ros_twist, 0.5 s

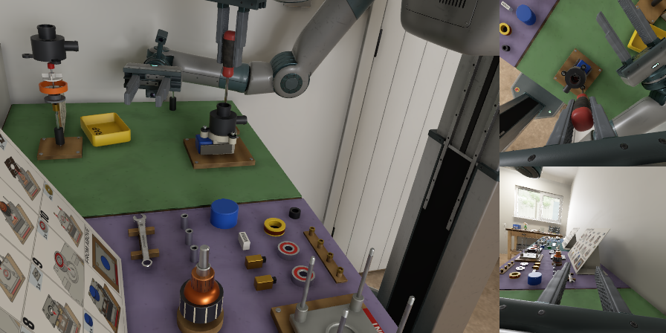R 654 -156 152, 26 97 0, 97 -26 0, 50. L 459 -222 217, 0 0 -100, 72 -69 0, 29. Base. Camera 734 712 484, -31 -82 -48, -95 30 10

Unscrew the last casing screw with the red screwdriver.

right_twist: {linear: {x: 0.000, y: 0.000, z: 0.000}, angular: {x: 0.00, y: 0.00, z: 0.00}}
right_gripper: {position: 0.050}
left_twist: {linear: {x: 0.001, y: 0.004, z: 0.001}, angular: {x: 0.00, y: 0.00, z: -2.14}}
left_gripper: {position: 0.001}
cmd_vel: {linear: {x: 0.000, y: 0.000}, angular: {z: 0.000}}
